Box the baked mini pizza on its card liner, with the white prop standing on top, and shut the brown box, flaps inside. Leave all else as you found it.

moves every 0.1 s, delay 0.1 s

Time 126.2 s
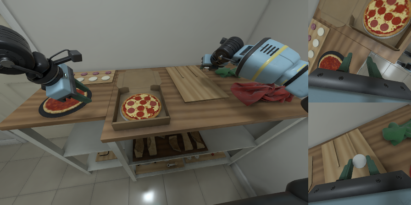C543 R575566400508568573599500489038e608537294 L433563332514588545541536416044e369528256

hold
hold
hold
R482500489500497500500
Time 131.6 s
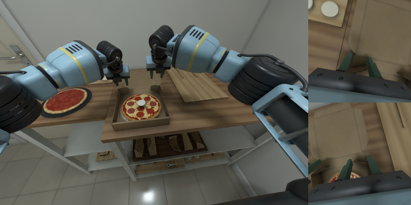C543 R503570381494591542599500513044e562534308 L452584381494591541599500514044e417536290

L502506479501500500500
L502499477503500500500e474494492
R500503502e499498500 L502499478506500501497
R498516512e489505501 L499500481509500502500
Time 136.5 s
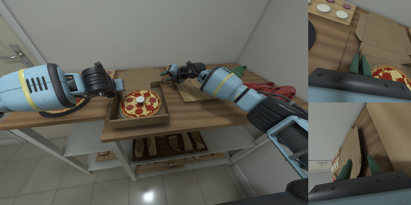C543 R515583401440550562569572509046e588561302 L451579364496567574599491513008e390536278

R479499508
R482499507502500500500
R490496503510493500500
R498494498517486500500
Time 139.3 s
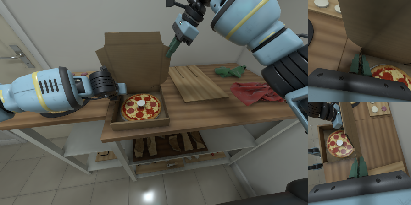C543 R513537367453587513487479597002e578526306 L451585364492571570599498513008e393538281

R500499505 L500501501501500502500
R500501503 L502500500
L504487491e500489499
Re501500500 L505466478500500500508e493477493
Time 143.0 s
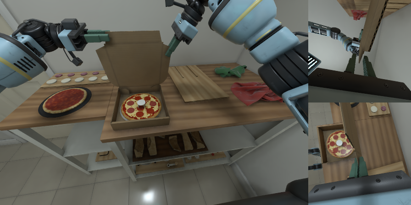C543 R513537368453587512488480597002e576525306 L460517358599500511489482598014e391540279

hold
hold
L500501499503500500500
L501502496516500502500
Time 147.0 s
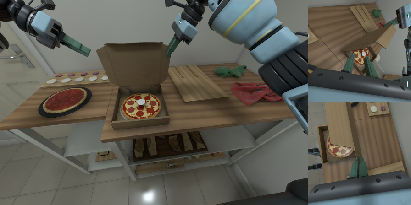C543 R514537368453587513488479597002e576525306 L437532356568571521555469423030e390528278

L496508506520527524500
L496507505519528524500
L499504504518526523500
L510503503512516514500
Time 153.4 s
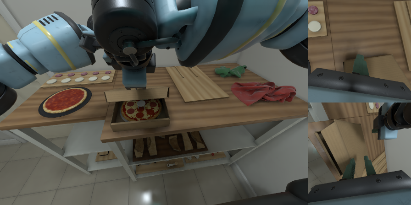C543 R485542328492577564491436576028e565503299 L468564377513589544596499473000e421529290

L509509512
R501500500500500501500
L499500500501500500500
hold
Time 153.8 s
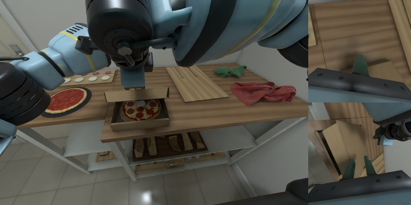C543 R485542328492577564491436576028e565504299 L472567382515589544595500469000e426530291

R500503497 L501506499
R501508492 L501518495
R501513488 L500526493500501500500
R501517486 L499529492
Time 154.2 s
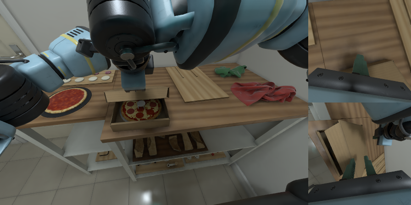C543 R485545326492577564491436576028e565505300 L472572381515588545595500469000e422534291

R502524484500501500500 L500525493
R503533483 L501520495
R502539484 L501515496
R501540488e494515507 L500512497
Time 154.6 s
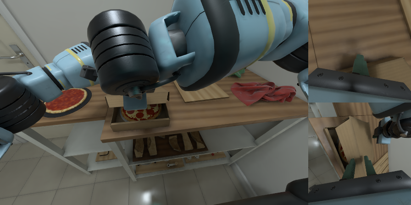C543 R486554320493576564492435576027e564507301 L472581379515588544595500468000e419537291

R500535494e495513506 L500508498
R500526502e497510504
R499517508e499508503
R499509511e502508503 L500501499
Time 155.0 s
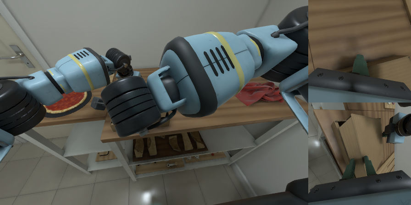C543 R486569317493576564492435576028e561513304 L472585378515588545595500468000e418539291

R499504512e503505502
R499500512
R499501509498500500500
R500505506493500499500
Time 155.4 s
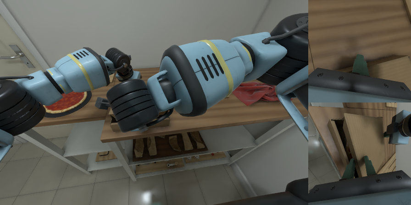C543 R486572321493577563492436577028e562516304 L472585378515588545595500468000e418539291

R500509504489500499500
R500511501485500498500
R500509500481500498500
R501508498479500497500
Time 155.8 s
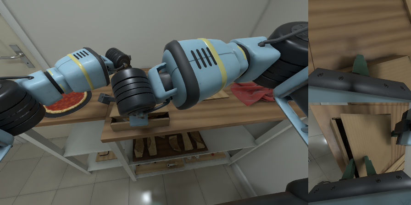C543 R486575321494586551490449585029e563518305 L472585378515588545595500468000e418539291

R501508497478500497500
R501508496477501497500
R501508496478501497500
R501508497480500498500
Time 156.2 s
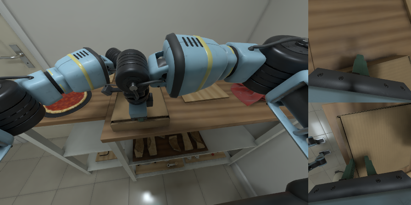C543 R486578319498598521489479597029e563524307 L472585378515588545595500468000e418539291

R500507498486500499500
R500506498493500499500
hold
L501501500
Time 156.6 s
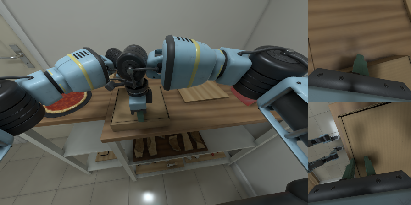C543 R486579318500600500489499599027e561528308 L472585378515588544595500468000e418539291

hold
R500498498501500500500 L500492503
R500487498503500500500 L500476510
R506474499506500501522 L492462507501499500540
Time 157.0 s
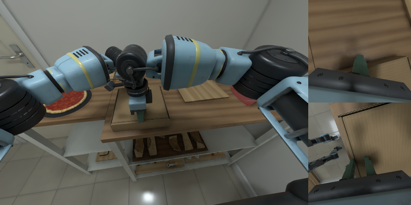C543 R486579318500600501489499599028e561527307 L472582379515588544595500468000e418538291

R515465498509500501500e518473493 L481458495500498500540
R526461496511500502500e529472491 L465457483500497500540
R536459495512500502500 L450457474500496500540
R541461496512500501500 L444460471500496500540
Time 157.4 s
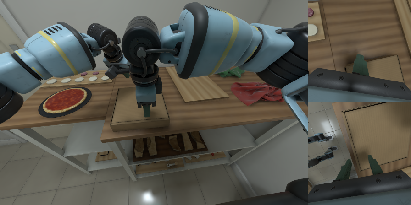C543 R494563316498599516489484598050e569518305 L461564375514588545596500471000e413530288

R540465496512500501500 L447465471500496500540
R529475497509500501500 L462475479499497500540
R514489499 L483489490499499500533
L496499499
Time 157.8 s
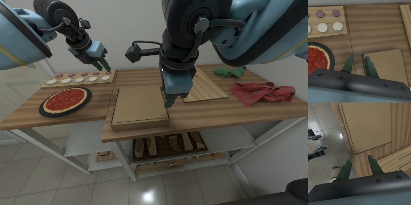C543 R509551315496595531490469594050e585511299 L442551365512588546597499476039e393524279

hold
R499500500
hold
hold
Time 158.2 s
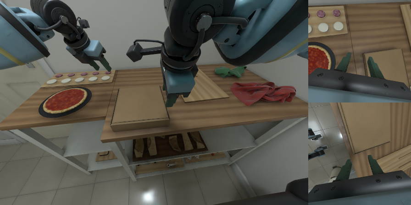C543 R509550315496595531490469595050e586511299 L441551365512588546597500476050e393524278

hold
hold
hold
hold
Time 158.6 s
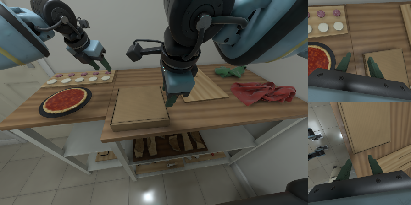C543 R509550315496595531490469595050e586511298 L441551365512588546597500476050e393524278

hold
hold
hold
hold
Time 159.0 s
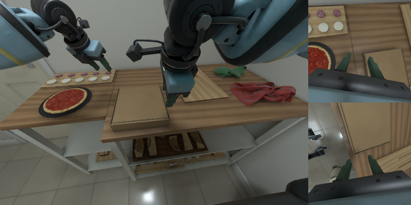C543 R509550315496595531490469595050e586511299 L441551365512588546597500476050e393524278

done
